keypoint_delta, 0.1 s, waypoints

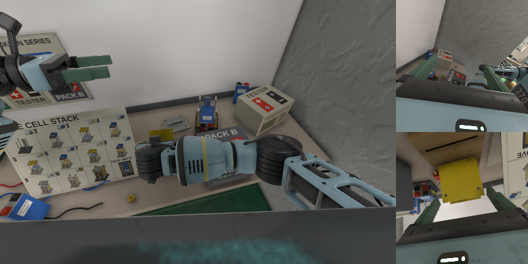R -143 497 378, -11 63 77, -99 0 -14, 110. L -208 180 351, 93 7 35, 36 -23 -90, 110. Base. Camera 634, 0 76 66, 100 0 0

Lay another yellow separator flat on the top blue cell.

R499515509499502499499501498 L500499500500501498501500499
